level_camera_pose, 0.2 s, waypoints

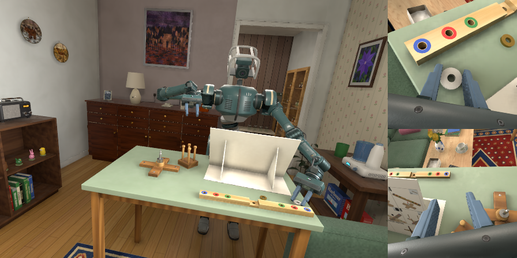R 6 171 1030, 10 64 -76, -99 1 -12, 44. L 499 469 747, -58 70 -43, -59 0 80, 32. Base. Camera 1264, 2 24 97, 100 -9 0
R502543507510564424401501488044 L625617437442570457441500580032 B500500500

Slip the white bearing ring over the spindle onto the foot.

L625614437443570458441500580000
